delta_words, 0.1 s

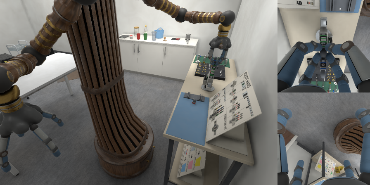R -417 468 359, 0 100 0, 43 0 90, 195, tips 0 -110 179, 109 0 179, 0 109 179, -109 0 179. L 531 418 971, 1 100 1, -94 1 -35, 20, tips 0 18 178, 18 0 179, 0 -22 179, -21 0 179. Base. Camera 1448, -2 56 83, 100 3 0

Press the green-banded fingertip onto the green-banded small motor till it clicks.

R right 0t500500500i500500500m500500500r500500500 L right 0 tipaway 0 open 7t500505500i506500499m500496499r496500500 B500500500
